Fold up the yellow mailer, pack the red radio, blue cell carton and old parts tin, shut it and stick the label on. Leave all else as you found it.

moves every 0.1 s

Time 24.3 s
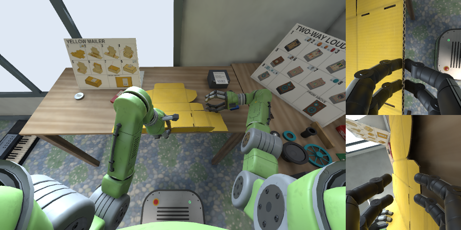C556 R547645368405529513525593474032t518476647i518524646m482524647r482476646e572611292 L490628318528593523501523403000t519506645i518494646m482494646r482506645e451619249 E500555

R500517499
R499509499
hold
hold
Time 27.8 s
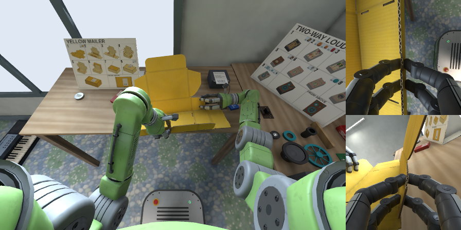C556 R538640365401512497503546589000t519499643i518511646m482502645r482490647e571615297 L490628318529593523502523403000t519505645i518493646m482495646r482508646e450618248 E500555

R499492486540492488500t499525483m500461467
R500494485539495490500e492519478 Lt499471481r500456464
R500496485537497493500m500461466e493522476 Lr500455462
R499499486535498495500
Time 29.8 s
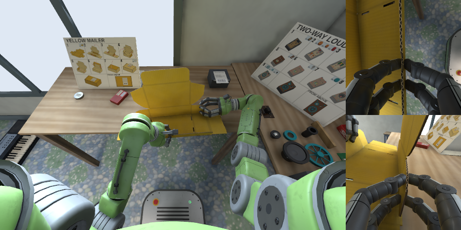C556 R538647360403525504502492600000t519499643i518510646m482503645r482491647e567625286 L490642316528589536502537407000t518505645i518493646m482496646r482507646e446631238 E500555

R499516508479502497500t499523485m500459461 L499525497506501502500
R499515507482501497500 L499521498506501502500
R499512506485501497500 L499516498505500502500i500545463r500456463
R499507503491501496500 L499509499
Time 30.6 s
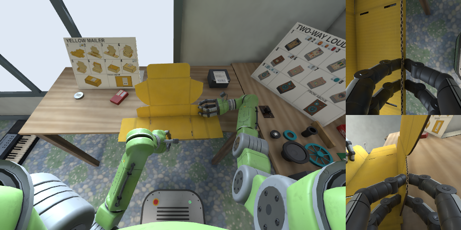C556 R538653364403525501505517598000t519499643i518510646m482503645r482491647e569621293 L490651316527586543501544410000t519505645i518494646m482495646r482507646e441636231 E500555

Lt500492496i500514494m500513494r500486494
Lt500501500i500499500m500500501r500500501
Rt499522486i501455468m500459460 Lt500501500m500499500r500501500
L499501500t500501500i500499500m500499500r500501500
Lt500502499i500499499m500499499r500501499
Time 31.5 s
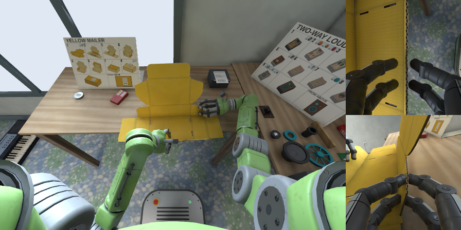C556 R538653363403525501505517598000t519499643i518510646m482503645r482491647e569621293 L490651316527586543501544410017t519517646i518484646m482485646r482516646e441636230 E500555

Li500495501r500505501
Lm500498500
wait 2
Rt499522487i501455469m501458458
hold
L499499499
L498496497
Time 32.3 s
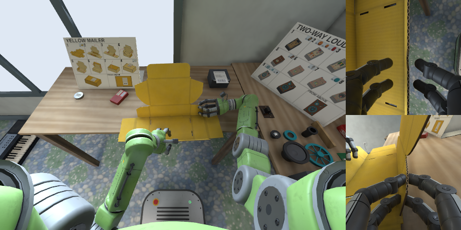C556 R538653363403525501505517598000t519499643i518510646m482503645r482490647e569621293 L490651316527586543501544410032t519524646i518476647m482476646r482524647e441635230 E500555

L497492495
L496487493
Rt499521487i501455469m501458457r501547459 L495482491
L494480492
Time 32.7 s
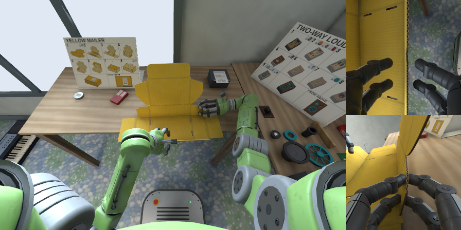C556 R538653363403525501505517598000t519499643i518510646m482503645r482490647e569621293 L489646313527586543501544410032t519524646i518476647m482476646r482524647e441634229 E500555

L495479496
L496480505499500499500e510494513
L496483516498499497500e514496522
Ri501456469m501458456r501547459e499500503 L495487529497499496500
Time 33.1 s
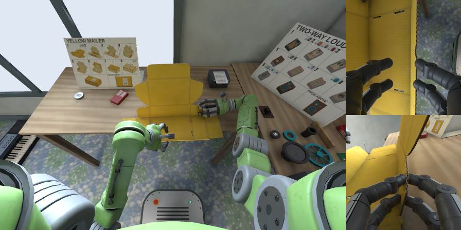C556 R538653363403525501505517598000t519498643i518510646m482503645r482491647e569621293 L487638316529586542502543410032t519524646i518476647m482476646r482524647e444632234 E500555

L494490539497499495500
L493492544497498494500
L490493544497498493500
L484495538496497490500
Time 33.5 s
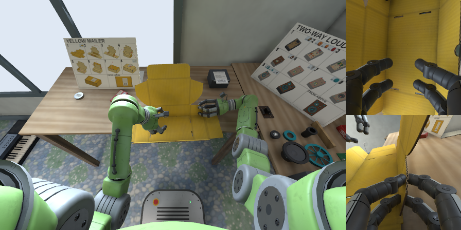C556 R538653363403525501505517598000t519498643i518510645m482503645r482490647e569622293 L484634334536586537508537407032t519524646i518476647m482476646r482524647e450628251 E500555

Rt499521488i501456470r501547459 L476497531495496488500
L465501522494495485500
Ri501456470m501457455r501547459 L457504515492495482500
L453505512491495481500e483495516
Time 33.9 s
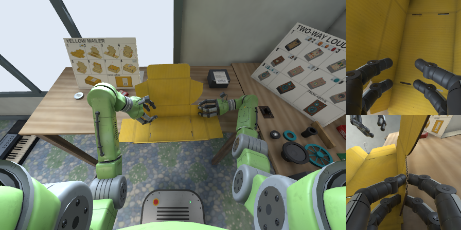C556 R538653363403525501505517598000t519498643i518510646m482503645r482490647e569622293 L471635345553579530520523405032t519524646i518476647m482476646r482524647e446624260 E500555

L453506512491494481500
L456508512490494481500
L461509512491495482500
L470513513492495483500
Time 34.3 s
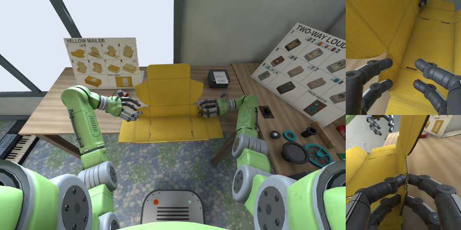C556 R538653363403525501505517598000t519498644i518510645m482503645r482490647e569622293 L452638351572565524531500405032t519524646i518476647m482476646r482524647e437620268 E500555

Ri501456471r501547459 L480516514492495484500
Ri501456471m501457454r501547459 L487519515492495485500
L491520515493496487500
L494517513494496489500
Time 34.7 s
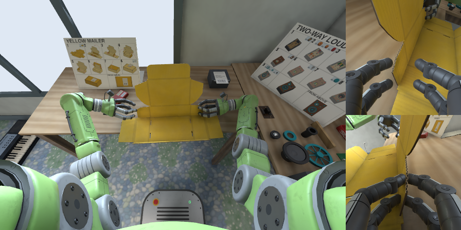C556 R538653363403525501505517598000t519498644i518510646m482503645r482490647e569622293 L445645358584549521535480408032t519524646i518476647m482476646r482524647e430620277 E500555

Ri501457471m501457454r501547459 L496512509496497492500
L498507504498498496500
hold
Rt498521488i501457471m501457453r501547458
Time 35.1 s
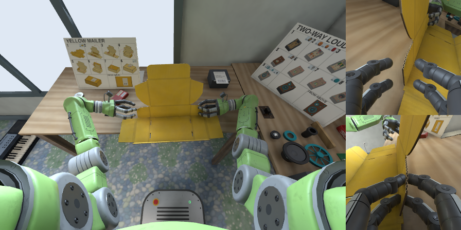C556 R538653363403525501505517598000t519498644i518510646m482503645r482490647e569622292 L444649360587543522536473410032t519524646i518476647m482476646r482524647e428620279 E500555

Ri501457471m501457453r501547458
Ri501457471m501457453r501547458
Rt499521488i501457472m501457453r501547459
Ri501457472m501457453r501547459
Ri501457472m501457453r501547459 L501499499
Ri501457472m501457453r501547459
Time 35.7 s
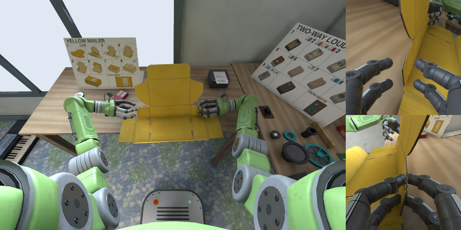C556 R538653363403525501505517598000t518498644i518510646m482503645r482490647e569622293 L445649360587544522536474410032t519524646i518476647m482476646r482524647e428620279 E500555

Ri501457472m501457452r501547458
Ri501457472m501457452r501547458
Ri501457472m501457452r501547458
Ri501457472m501457452r501547458 L502501500t500496500i500506500m500504500r500495500
Ri501457472m501457452r501547458 L506503500501499500500
Ri501457472m501457452r501547458 L512506499502499501500t500496500m500504500r500495500
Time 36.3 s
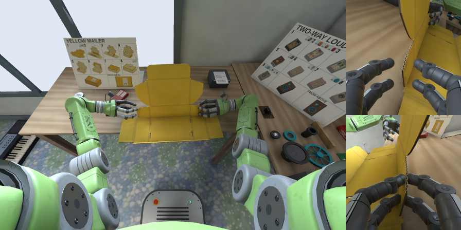C556 R538653363403525501505517598000t518498644i518510646m482503645r482490647e569622293 L446649361587544523536474410025t519521646i518480647m482478646r482521647e429621278 E500555

Ri501458472m501457452r501547458 L516509499503498501500t500496500i500506500m500504500r500495500
Ri501458472m501457452r501547458 L516509500503498500500t500496500i500506500m500504500r500495500
Ri501458473m501457452r501547458 L514507500502498500500t500496500i500506500m500504500r500495500
Ri501458473m501457452r501547458 L510505500502499500500t500496500i500506499m500504500r500494499
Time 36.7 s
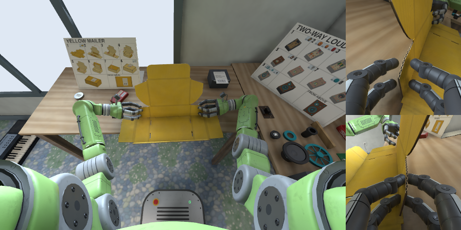C556 R538653363403525501505517598000t518498644i518510646m482503645r482490647e569622293 L453653361586544527539478411014t519516646i518486647m482483646r482516647e433625275 E500555

Ri501458473m501457452r501547458 L505503499t500496501i500506500m500504501r500494500
Ri501458473m501457452r501547458 L501500499t500496500i500505500m500504500r500495500
Ri501458473m501457452r501547458 Lt500495500i500505500m500505500r500495500
Ri501458473m501457452r501547458 L500499499t500494500i500505500m500506500r500495500
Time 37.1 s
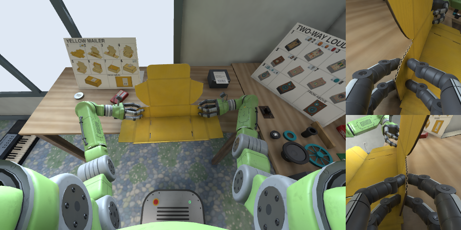C556 R538653363403525501505517598000t518498644i518510646m482503645r482490647e569622293 L454654361586543527539479410004t519512647i518492647m482487647r482511647e433626274 E500555

Ri501458473m501457452r501547458 Li500501500m500505500r500499500
R499500499499503495500i501458473m501457452r501547458 L501499500499498500500t499500500m500505500
R498499500497512493500i501458473m501457452r501547458 L501497502496496501500t500498499i500504498m500502499r500497499
R497497499497520492500i501458473m501457452r501547458 L503495503494494501500t500485492i500523488m500519490r500479489
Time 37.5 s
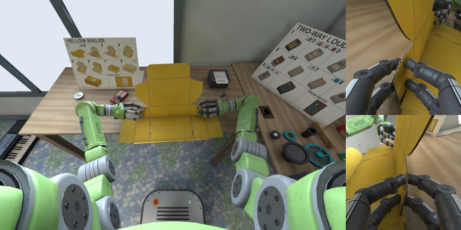C556 R538653363404527509515519597000t518498644i518510646m482502645r482490647e567626287 L454654361585545528542476412003t518510647i518492647m482491647r482510647e434626273 E500555

R495495499497526491500i501458473m501457453r501547459 L504494504493492501500t500472484i500538475m500535477r500463476
R492495500497530490500i501458473m501457453r501547459 L507493505493487502500t500466476i500546461m500544464r500455463
R489494502497534489500i501458473m501457453r501547459 L510493505495479505500t500468478m500542466r500456465
R486495504497537489500i501458473m501457453r501547460e482509468 L514493506497472509500i500546461r500458466e524513464
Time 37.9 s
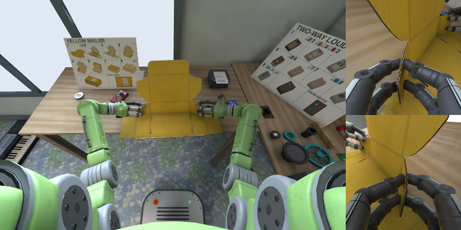C556 R536651365421540547557518580000t518497644i518509646m482503645r482491647e557636265 L456651364575552540560470426000t518505645i518493646m482494645r482506645e438627268 E500555

R483497506497538490500i501459473m501457453r501546460 L518494508499467513500t500470479m500541468r500458467
R481498506498537492500t499523486i501459473m501457454r501546460 L520495509499466513500i500546462
R480500505497531495500t499524485i501461474m501457454r501546461 L522496508499470508500
R479501506496525500500i501462475m501457455r501545462e494502485 L523498508499475504500
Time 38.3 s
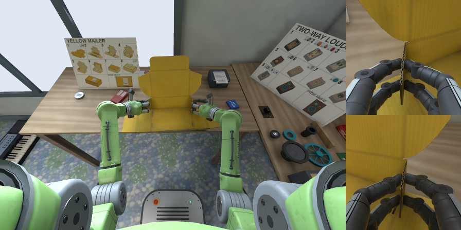C555 R530648370460550577591512540000t518494646i518507646m482503644r482492646e548638249 L463649369540564566591481464000t518506646i518494646m482494644r482506645e447629255 E500555

R479502503497522503500t499527483i501464476m501457455r501545462 L523500505500478501500
R479503501499519505500t499529482i501465477m501457455r501544462 L522501502502480499500t501469478i500545463m500539470
R479504502500517505500t499530481i501467479m501456456r501544463 L521503502503482499500
R479505504501516506500t500531480i501468479m501455456r501543463 L520504503503484499500t501467476i500544464m500539471r500456464
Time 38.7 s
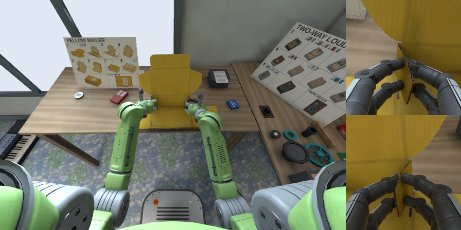C555 R523648371483549585598514511000t518491647i518505646m482506644r482493646e547638245 L470648371515564575598483494000t518508647i518495646m482494644r482507646e450629251 E500555

R480505506502514507500i501468479r501543463 L519505505504487498500
R481506507503512507500t501535475i500459465m500457468r500543464 L519505507505489498500t500467476m500541468
R481506508503509507500 L518506507504491497500
R483505506502506507500 L517505505503494496500
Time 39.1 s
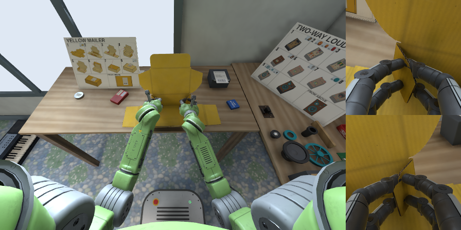C555 R519649373502544590599514491000t517491647i518506646m482510645r482495647e545638248 L474649373497559580598485515000t518508647i518494646m482493645r482507647e452630253 E500555

R485504504 L514505503
R489503501498496508500 L509503500499505495500
R495500497495489507500m500453465 L504501496495511495500
R501499495493483506500 L498499494492517494500
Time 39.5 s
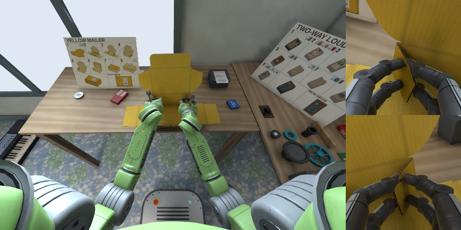C555 R519649373502546589598514490000t517492647i518507645m482510646r482495647e545638248 L474649373497560580598486514000t518508647i518494646m482493645r482507647e452630253 E500555

R508498494492479505500 L492498493491521494500
R512497494492476503500 L487497494491524495500
R516498497493476501500 L483498497493524496500
R517499501494477501500t500532478i500458466m500456466 L482499501495523497500
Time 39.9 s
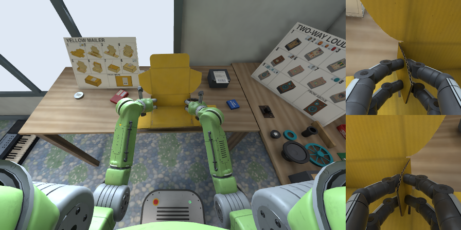C555 R525647371476556579597514519000t518494645i518506645m482507645r482495646e547636249 L468648371523569569597482486000t518507646i518495645m482495645r482507647e449627255 E500555

R516501504496481501500 L483500503497520498500
R513501504499486500500m500459468r500542462 L486500503499514499500
Rt500530479r500542463 L492500501499507500500
R502501500499498500500t500529480r500542465
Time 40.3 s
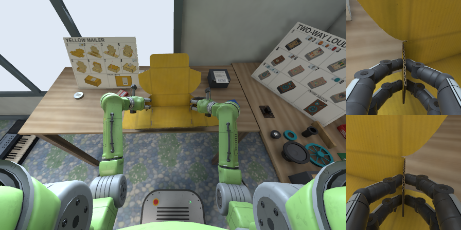C556 R530647372461558572591515538000t518495645i518507645m482506645r482494646e548635254 L463648372538570560592479466000t518506646i518494646m482495645r482506647e447625260 E500555

L499499499500500500500
hold
R500501499500500499500
Rt500516492i500475486m500476487r500525485 Lt500483491i500526485m500523487r500474485
Rt500499500i500499500m500499500r500501500 Lt500499500i500501500m500501500r500499500
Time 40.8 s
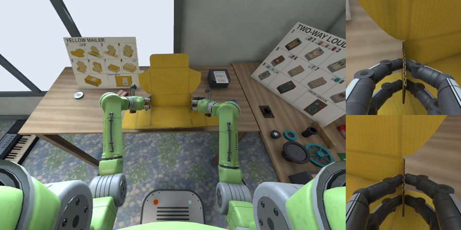C556 R530647372460558571591516538000t518495645i518508646m482506646r482494646e548634255 L463648372538570560592479466000t518507646i518494646m482494645r482507647e447625261 E500555

Ri500501500m500501500r500499500 Lt500501500i500499500m500499500r500501500
Rt500498500i500501500m500501500r500499500 L500500499t500501500i500499500m500499500r500501500
Rt500499499i500501499m500501499r500499499 Lt500501499i500499499m500499499r500501499
Rt500498499i500501499m500502499r500498499 Lt500502499i500498499m500498499r500502499
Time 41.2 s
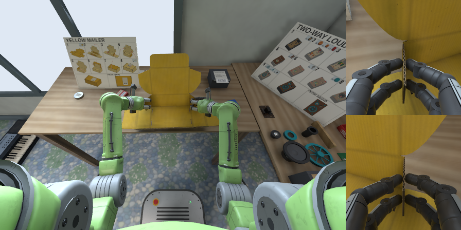C556 R530648372460559571591515538002t518492645i518510646m482509646r482491646e548634255 L463648372538570560592479466002t518509646i518491646m482492645r482509647e447625261 E500555

Rt500490501i500508500m500509500r500490500 Lt500509499i500490499m500491500r500510499
Rt500484501i500516500m500516500r500483500 Lt500515500i500484500m500483501r500516499
Rt500487502i500513501m500513501r500486501 Li500486501m500486501r500513500
Rr500492501 Lt500507501m500491501
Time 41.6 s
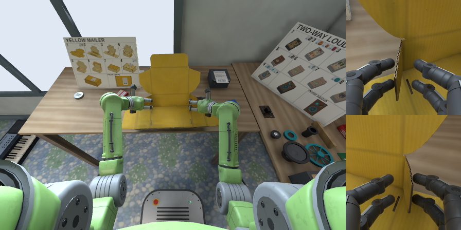C556 R530648372461559571591515538029t518478646i518523646m482522646r482477646e548634254 L463648372538570560592479466030t518523646i518478646m482478646r482523646e447625260 E500555

Rt500498501m500503501 Li500497501
Rt500499500
hold
hold
R500498499 L500499499
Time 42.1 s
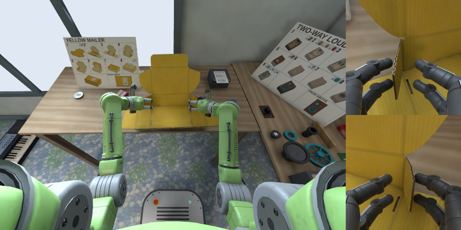C556 R530648372461559571591515538032t518476647i518524646m482524647r482476647e548634254 L463648372538570560592479466032t518524647i518476647m482476646r482524646e447625260 E500555

R501497498 L500498498
R502494495 L499495497
R504489491 L497490494
R506485489500499499500 L495486492
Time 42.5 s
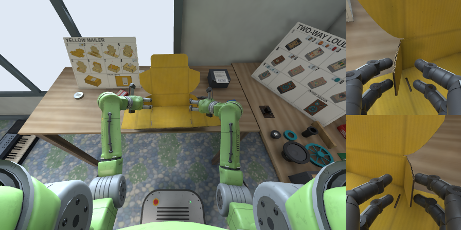C556 R531644370461559571591515538032t518476647i518524646m482524647r482476647e548634253 L462645370538570560592479466032t518524647i518476647m482476646r482524646e447625260 E500555

R508483490501498499500 L494483491
R510486494502494496500 L494484492501503502500
R512490502504487492500 L492487496503508504500
R514493509505481488500 L489492502505514507500
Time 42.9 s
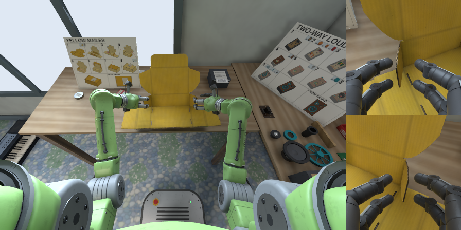C555 R536639369456559568586505552032t518476647i518524646m482524647r482476647e550632256 L459639368540570559589484458032t518524647i518476647m482476646r482524646e446623260 E500555

R517496513507477485500 L486495508508519510500
R517497515508474484500 L485498511509523512500
R516497515508474483500 L484498511509524513500
R514496513508475483500 L484498510510524513500
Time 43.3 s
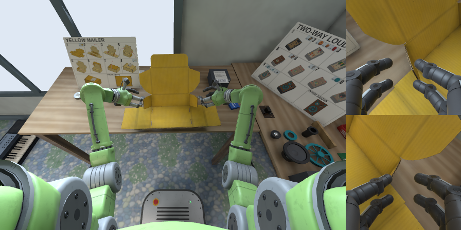C556 R543638375447564556558478579032t518476647i518524646m482524647r482476647e555628270 L452638373547570554570507429032t518524647i518476647m482476646r482524646e442621268 E500555

R510498511508474483500 L485498510510525513500
R507500510508474483500 L488499510510525514500
R503502509508475484500 L492500509510524514500
R500502507507478486500 L496502507510524513500
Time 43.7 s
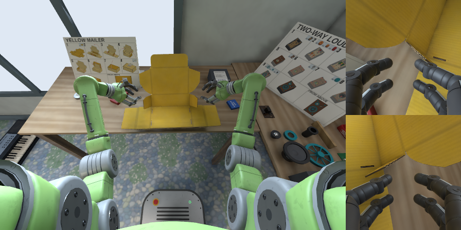C556 R545639379445571544521461589032t518476647i518524646m482524647r482476647e559623282 L448638377551572547540528413032t518524647i518476647m482476646r482524646e438619278 E500555

R500501505505483488500 L499502507510524513500
R500500502504489492500 L500501506509521511500
L500501504507517509500
R500499499500499499500 L500501501504511506500
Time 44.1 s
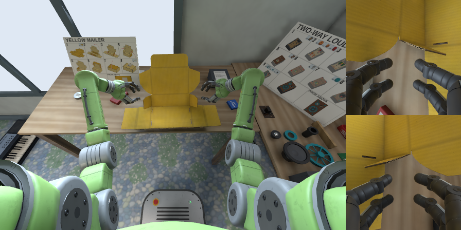C556 R545639380446575538499454589032t518476647i518524646m482524647r482476647e560620286 L448639379553575539503545411032t518524647i518476647m482476646r482524646e436617284 E500555

R500499499 L500499500502504503500
hold
hold
hold
B497500500
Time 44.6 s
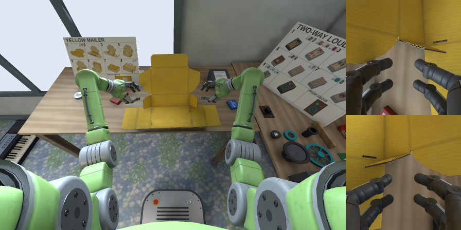C556 R545639380447576538499455589032t518476647i518524646m482524647r482476647e560620287 L448639380552576539501546411032t518524647i518476647m482476646r482524646e436617285 E500555

B487500500
B473500500
B460500500
B449500500
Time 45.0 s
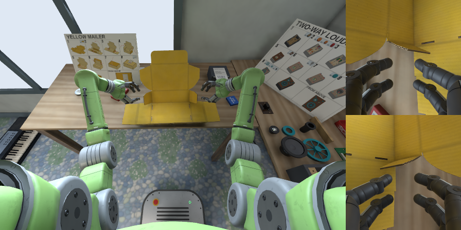C556 R545640379447576537499455589032t518476647i518524646m482524647r482476647e560620281 L448640378552576539501545411032t518524647i518476647m482476646r482524646e436616279 E500555

B443500500
B440500500
B442500500
B447500500
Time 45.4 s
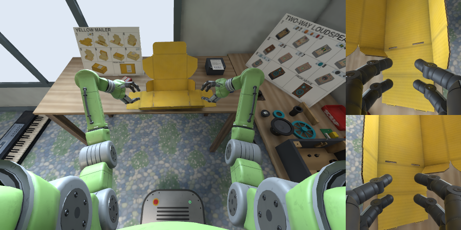C555 R545639381447575538499454589032t518476647i518524646m482524647r482476647e560620288 L448639380552575539501546411032t518524647i518476647m482476646r482524646e436617286 E500555

B456500500
B467500500
B479500500
hold
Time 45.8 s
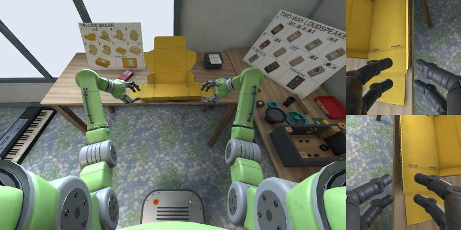C555 R545639381447575538499454589032t518476647i518524646m482524647r482476647e560620289 L448639381552575540501546411032t518524647i518476647m482476646r482524646e436617287 E500555

hold
hold
hold
hold
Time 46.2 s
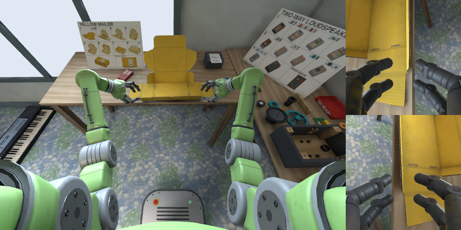C556 R545640380447576538499455589032t518476647i518524646m482524647r482476647e560620286 L448640379552576539501545411032t518524647i518476647m482476646r482524646e436616284 E500555

hold
hold
hold
hold
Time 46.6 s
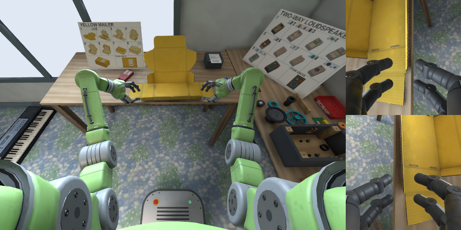C556 R545639380447576538499455589032t518476647i518524646m482524647r482476647e560620287 L448639380552576539501546411032t518524647i518476647m482476646r482524646e436617285 E500555

hold
R500503501t500504500i500496500m500496500r500505499 L503503499t500496500i500504500m500503500r500497500
R499508504500499500500t500505500i500495500m500495500r500506499 L506508500500499500500t500495500i500506500m500504500r500496500
R497513507m500495500r500506500 L509513502t500495500m500504500r500496500
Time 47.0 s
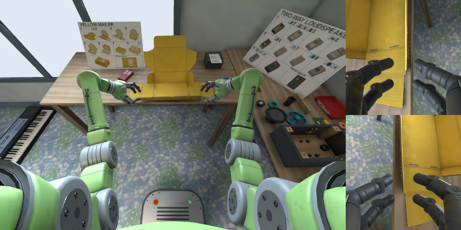C556 R545641382446576537499455589027t518479647i518522646m482521647r482479647e560620288 L449641380552576539501545411026t518521647i518479647m482478646r482522646e436618285 E500555

R495517509500499500500t500505500i500495500m500495500r500505500 L511517504500499500500t500495500i500506500m500504500r500496500
R492518509t500505500i500495500m500495500r500505500 L512518506t500495500i500506500m500504500r500496500
R490516508t500505500i500495500m500495500r500505500 L511517507500499500500t500495500i500506500m500504500r500496500
R490514505501500500500t500505500i500495500m500495500r500505500 L510514507t500495500i500506500m500504500r500496500
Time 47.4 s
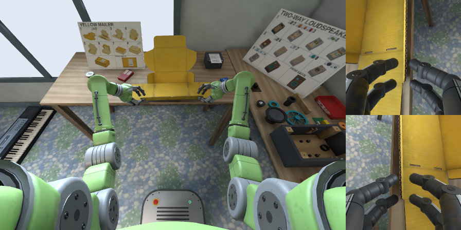C556 R542649386446576536498455589015t518485647i518516647m482516647r482485647e559621290 L454649383552576539502545411013t518515647i518485647m482482646r482518646e438620285 E500555

R491511504t500505500i500495500m500495500r500505500 L509511505t500495500i500506500m500504500r500496500
R495507502t500505500i500495500m500495500r500505500 L506507503t500495500i500506500m500504500r500496500
R498502501t500505500i500495500m500495500r500505500 Lt500495500i500506500m500504500r500496500
R499500499t500505500i500495500m500495500r500505500 Lt500495500i500506500m500504500r500496500
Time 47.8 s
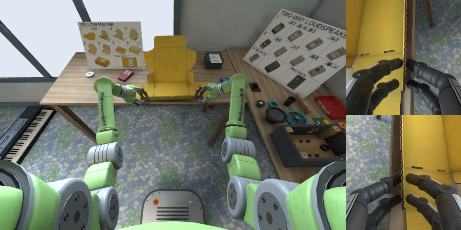C556 R539653387446575537497455589004t518491647i518511647m482510647r482490647e558622290 L457653385552576540502545411002t518509647i518492647m482487646r482513646e440621286 E500555

Rt500505500i500495500m500495500r500505500 L500499500501501501500t500499500i500502499m500504500r500496500
Rt501500500i500495500m500499500r500505500 L500497504500510505500t500500499i500501499m500505500r500496500
Rt500507496i500490495m500489495r500510495 L501495508499519509500m500505500r500495500
Rt500520488i500472482m500471482r500528482 L503493512499526513500m500505500r500495500
